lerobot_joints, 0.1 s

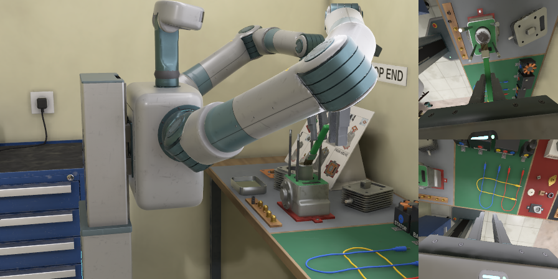R joints 140 61 -103 126 -52 101 -112, 385 -308 1169, 0 0 -100, -2 -100 0, 24. L joints 119 29 -96 114 119 -70 -8, 484 5 1108, 0 -31 -95, 100 -1 0, 17. Torso joints 651. Base. Camera -190 -1444 1428, 23 95 -21, 97 -24 0
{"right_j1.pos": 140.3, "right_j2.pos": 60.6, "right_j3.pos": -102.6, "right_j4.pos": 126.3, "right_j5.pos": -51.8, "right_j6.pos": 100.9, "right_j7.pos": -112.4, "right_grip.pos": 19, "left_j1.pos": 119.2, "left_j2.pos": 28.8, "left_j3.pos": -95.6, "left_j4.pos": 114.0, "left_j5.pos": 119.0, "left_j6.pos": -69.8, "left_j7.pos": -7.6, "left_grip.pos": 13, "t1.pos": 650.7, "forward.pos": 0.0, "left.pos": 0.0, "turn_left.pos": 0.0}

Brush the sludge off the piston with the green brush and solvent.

{"right_j1.pos": 140.2, "right_j2.pos": 60.5, "right_j3.pos": -102.6, "right_j4.pos": 126.2, "right_j5.pos": -51.8, "right_j6.pos": 100.9, "right_j7.pos": -112.4, "right_grip.pos": 19, "left_j1.pos": 118.4, "left_j2.pos": 31.3, "left_j3.pos": -95.8, "left_j4.pos": 114.6, "left_j5.pos": 118.8, "left_j6.pos": -70.7, "left_j7.pos": -9.5, "left_grip.pos": 0, "t1.pos": 650.5, "forward.pos": -0.2, "left.pos": 0.0, "turn_left.pos": 0.0}
